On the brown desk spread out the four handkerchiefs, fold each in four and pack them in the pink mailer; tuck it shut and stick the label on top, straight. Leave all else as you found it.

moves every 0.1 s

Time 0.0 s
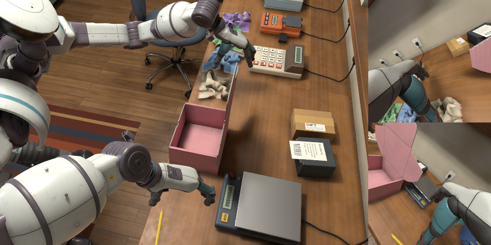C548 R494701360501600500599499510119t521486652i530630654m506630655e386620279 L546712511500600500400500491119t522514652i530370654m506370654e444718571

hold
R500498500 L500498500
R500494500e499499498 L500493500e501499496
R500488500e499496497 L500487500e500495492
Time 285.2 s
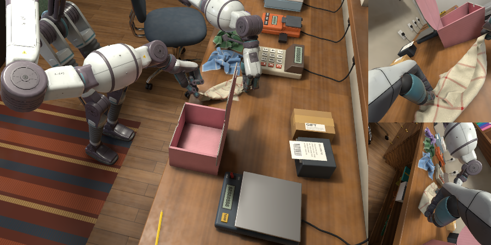C548 R511730492540582459571500571000t514553652i529559654m509555579e386659423 L564743511500600499477501597000t522452654i524432656m509446593e503698634

Lt501487495i503515495m500500497
Lt502480493i504522492m500501496
Lt502478492i504523491m500500496
Lm500500496
Lm500500496
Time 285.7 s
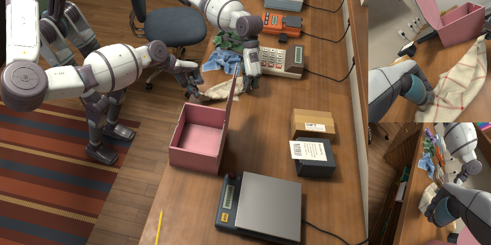C548 R511730492540582459571500571000t514553652i529559654m509555579e386659423 L564743511500600499477501597000t522452654i525433656m509446588e503698634

Lm500500496
Lm500500496
L500503500m500500496
Lm500500496
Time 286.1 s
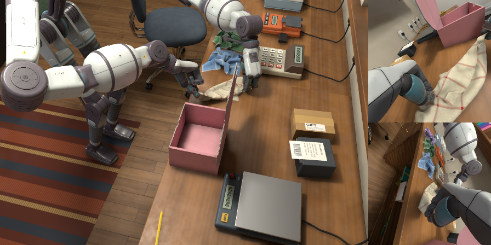C548 R511730492540582459571500571000t514553652i529559654m509555579e386659423 L564743511500600499477501597000t522452654i525433656m509446583e503698634

Lm500499497
Lm500499498
Lm500498498
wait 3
L500502500
hold
hold
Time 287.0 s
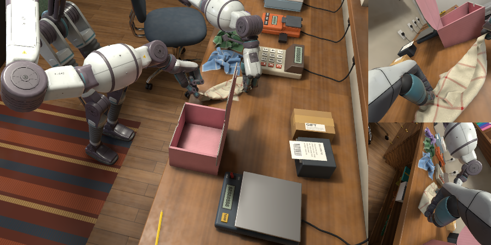C548 R511730492540582459571500571000t514553652i529559654m509555579e386659423 L564743511500600499477501597000t522452654i525433656m509444578e503698634

L500503500
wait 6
L500502500
hold
hold
R500499501 L500499501
R501497502 L500495501
R503494504 L501487501
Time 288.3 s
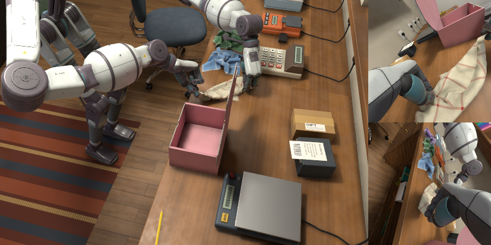C548 R511729492540582459571500571000t514553652i529559654m509555579e386659423 L564742512500600499477500597000t522452654i525433656m509444578e503698635

R504491506501499500500 L501481502
R505487509501499501500 L501478504
R506483512501500501500 L502479504
R507480515502500502500 L503480505
